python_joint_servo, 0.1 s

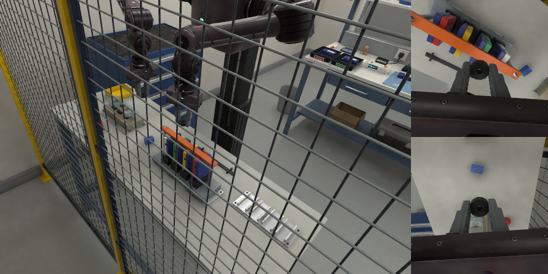R joints 100 26 -112 108 -71 3 -100, 422 -79 1089, 0 0 -100, 100 1 0, 27. L joints 105 42 -117 112 -70 4 2, 440 177 1104, 1 -1 -100, 42 -91 1, 28. Torso joints 928. Base. Camera 975 728 1651, -60 -50 -62, -69 72 9
right.servo_j([1.739, 0.459, -1.950, 1.888, -1.236, 0.046, -1.742])
right.gripper.move(0.027)
left.servo_j([1.837, 0.740, -2.036, 1.949, -1.228, 0.070, 0.036])
left.gripper.move(0.028)
torso.move(0.928)
base.move(0.000, 0.000, 0.000)

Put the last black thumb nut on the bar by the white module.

right.servo_j([1.767, 0.293, -1.946, 1.798, -1.218, 0.107, -1.661])
right.gripper.move(0.018)
left.servo_j([1.859, 0.860, -2.058, 1.963, -1.254, 0.064, 0.085])
left.gripper.move(0.018)
